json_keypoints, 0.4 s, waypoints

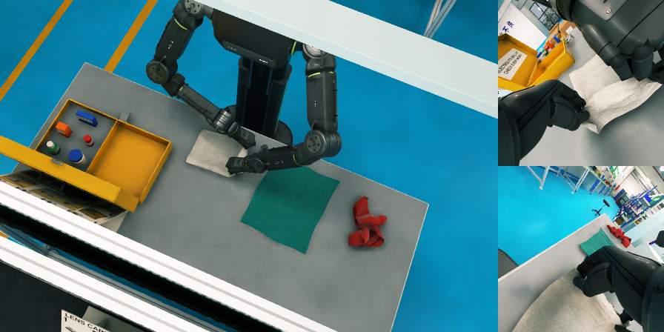R 251 70 54, 0 1 -100, -14 99 1, 0, tips 14 37 102, 19 49 105, 6 47 104, -9 36 47, -18 35 43. L 372 75 54, 0 -2 -100, -14 99 -2, 0, tips 16 -36 102, 19 -49 106, 6 -47 104, -8 -36 47, -18 -35 43. Base. Camera 1054 310 1894, -36 -10 -93, -40 92 6
{"right": {"points": [251.3, 68.5, 173.7, 252.4, 60.2, 53.6, 249.5, 80.0, 53.9], "thumb": [14.3, 36.9, 101.6], "index": [18.6, 48.6, 104.8], "middle": [6.3, 47.4, 103.8], "ring": [-8.8, 36.0, 46.8], "little": [-18.3, 34.8, 42.7]}, "left": {"points": [371.6, 76.9, 173.8, 370.6, 84.7, 53.7, 373.5, 64.9, 54.0], "thumb": [15.6, -36.0, 102.1], "index": [19.4, -48.9, 105.9], "middle": [5.9, -46.6, 104.3], "ring": [-8.4, -36.1, 46.7], "little": [-18.2, -34.7, 42.9]}, "base": [0.0, 0.0, 0.000]}

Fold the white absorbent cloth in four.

{"right": {"points": [251.0, 38.5, 200.2, 251.8, 30.1, 80.1, 248.9, 49.9, 80.3], "thumb": [16.3, 57.4, 91.2], "index": [17.6, 34.7, 98.8], "middle": [4.3, 35.4, 98.3], "ring": [-9.0, 36.3, 46.5], "little": [-17.7, 34.1, 43.3]}, "left": {"points": [372.2, 46.3, 200.0, 371.1, 53.9, 79.9, 373.9, 34.1, 80.2], "thumb": [16.7, -58.0, 91.0], "index": [16.9, -33.3, 99.4], "middle": [4.4, -35.3, 98.2], "ring": [-8.9, -35.6, 47.0], "little": [-17.9, -34.7, 42.9]}, "base": [0.0, -0.1, 0.000]}
